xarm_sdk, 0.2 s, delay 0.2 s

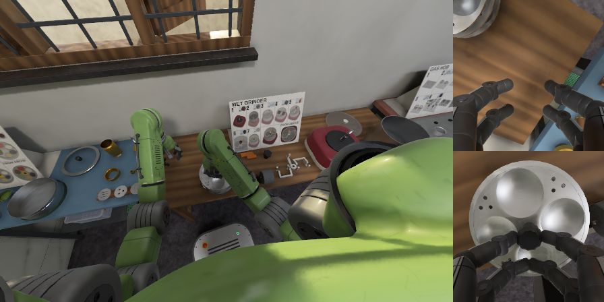R 387 -65 130, 0 0 -100, -44 -90 0, 24, tips 18 -19 145, 18 22 146, -18 5 140, -18 -4 140. L 511 120 161, 0 0 -100, -32 95 0, 37, tips 18 26 146, 18 -27 147, -18 -27 147, -18 27 147. Base. Camera 98 -22 787, 50 -16 -85, -31 -95 0
right.set_servo_cartesian([386.9, -64.5, 129.7, -180.0, 0.0, -25.9])
right.set_gripper_position(164)
right.move_thumb(18.5, -18.8, 145.3)
right.move_index(18.4, 21.5, 145.7)
right.move_middle(-18.4, 5.4, 140.4)
right.move_ring(-18.4, -4.4, 140.5)
left.set_servo_cartesian([511.3, 119.8, 161.2, -179.8, -0.3, -161.3])
left.set_gripper_position(251)
left.move_thumb(18.5, 26.4, 146.1)
left.move_index(18.4, -26.8, 146.9)
left.move_middle(-18.4, -26.7, 146.9)
left.move_ring(-18.4, 27.2, 146.8)
base.move(0.0, 0.0, 0.0)

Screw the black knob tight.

right.set_servo_cartesian([400.0, -53.4, 127.1, -180.0, 0.1, -79.0])
right.set_gripper_position(66)
right.move_thumb(18.6, 10.4, 130.5)
right.move_index(18.4, -22.6, 120.7)
right.move_middle(-18.4, -18.4, 125.7)
right.move_ring(-18.4, 19.1, 125.8)
left.set_servo_cartesian([511.3, 119.8, 161.2, -179.9, -0.3, -161.3])
left.set_gripper_position(253)
left.move_thumb(18.5, 26.7, 146.1)
left.move_index(18.4, -27.1, 147.0)
left.move_middle(-18.4, -26.7, 147.0)
left.move_ring(-18.4, 26.6, 147.1)
base.move(0.0, 0.1, 0.0)
